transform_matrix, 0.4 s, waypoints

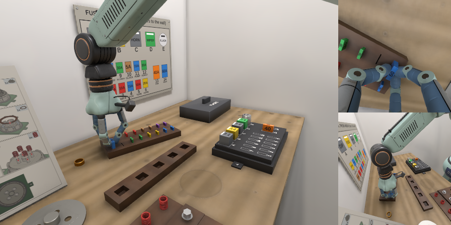R 619 -38 42, 0 0 -100, 51 86 0, 3, tips 0 -14 146, 5 5 144, -5 5 144. Base. Camera 241 308 282, 44 -84 -31, -89 -45 -4
matrix: -0.861 0.508 -0.001 0.619 0.508 0.861 0.001 -0.038 0.002 0.001 -1.000 0.042; gripper: 0.003; thumb: 0.000 -0.014 0.146; index: 0.005 0.005 0.144; middle: -0.005 0.005 0.144
base: 0.000 0.000 0.000

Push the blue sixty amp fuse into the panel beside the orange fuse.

matrix: -0.861 0.508 -0.001 0.619 0.508 0.861 0.001 -0.038 0.002 0.001 -1.000 0.050; gripper: 0.020; thumb: 0.000 0.009 0.131; index: -0.020 -0.011 0.121; middle: 0.019 -0.011 0.122
